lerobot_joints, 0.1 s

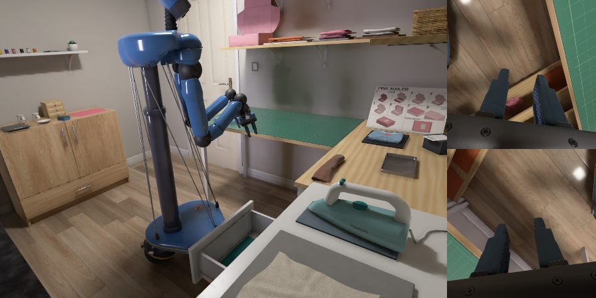R joints -21 0 129 -7 -112 -72, 433 -105 882, 31 -1 -95, -95 0 -31, 34. L joints -21 0 128 -7 -112 -72, 436 105 882, 31 0 -95, 95 0 31, 33. Torso joints 624. Base. Camera -103 -1551 1380, 22 91 -36, 97 -26 -6
{"right_j1.pos": -21.0, "right_j2.pos": -0.4, "right_j3.pos": 129.0, "right_j4.pos": -7.0, "right_j5.pos": -111.8, "right_j6.pos": -72.3, "right_grip.pos": 36, "left_j1.pos": -21.4, "left_j2.pos": 0.1, "left_j3.pos": 128.4, "left_j4.pos": -7.0, "left_j5.pos": -111.6, "left_j6.pos": -72.3, "left_grip.pos": 36, "t1.pos": 623.9, "forward.pos": 0.0, "left.pos": 0.0, "turn_left.pos": 0.0}

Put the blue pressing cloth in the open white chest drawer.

{"right_j1.pos": -21.4, "right_j2.pos": 0.0, "right_j3.pos": 128.4, "right_j4.pos": -7.2, "right_j5.pos": -111.8, "right_j6.pos": -72.0, "right_grip.pos": 36, "left_j1.pos": -20.7, "left_j2.pos": 0.1, "left_j3.pos": 128.2, "left_j4.pos": -6.6, "left_j5.pos": -111.4, "left_j6.pos": -72.7, "left_grip.pos": 36, "t1.pos": 623.9, "forward.pos": 4.4, "left.pos": 5.1, "turn_left.pos": 0.9}
